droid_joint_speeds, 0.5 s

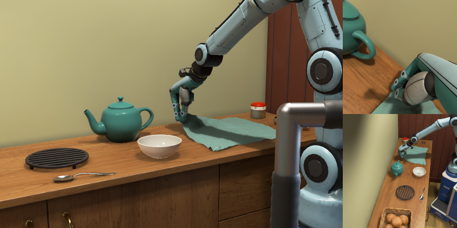R joints -36 1 16 108 6 17 -8, 734 387 57, 0 1 -100, 78 63 1, 0, tips 17 47 148, 28 57 149, 7 61 150, -11 48 71, -25 48 64. Camera -922 397 433, 98 1 -22, 1 -100 -1

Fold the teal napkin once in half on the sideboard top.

[-0.02, -0.05, -0.02, 0.03, -0.11, 0.03, 0.15, 1.00, 0.000, 0.000, 0.000, -0.001, 0.002, 0.001, 0.000, 0.000, 0.000, -0.001, 0.005, -0.007, -0.002, 0.005, -0.005]
